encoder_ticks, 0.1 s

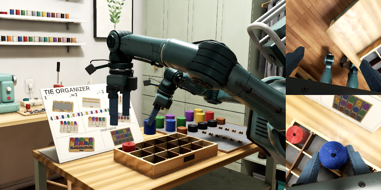R joints 82 49 -65 108 -109 94 47, 520 -211 136, 42 4 -91, 12 -99 1, 51. L joints 125 27 -112 69 -60 97 -142, 533 182 242, 0 0 -100, 0 -100 0, 110. Torso joints 269. Base. Camera 289 1025 443, 21 -97 -16, -98 -21 2
2983,2603,1309,3278,813,3114,2586,51,3470,2350,776,2828,1368,3153,432,110,269,0,0,2048

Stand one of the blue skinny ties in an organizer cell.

2992,2514,1291,3231,789,3116,2603,46,3470,2350,776,2828,1369,3153,432,110,269,0,0,2048
